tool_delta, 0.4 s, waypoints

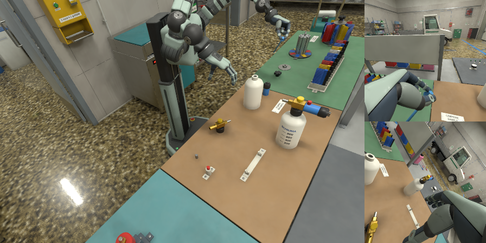R 94 430 673, 0 100 0, 92 0 -39, 81, tips 13 -10 103, 18 89 104, 3 90 105, -11 90 102. L 440 436 987, -13 71 -70, -99 -3 15, 2, tips 13 -29 104, 14 -48 105, 5 -38 53, -9 -37 46. Base. Camera 760, -10 68 72, 99 15 0

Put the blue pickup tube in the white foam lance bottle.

R495501502500501500500 L503501504500500500498t501488496i502512495m500501500r500500500 B500500500
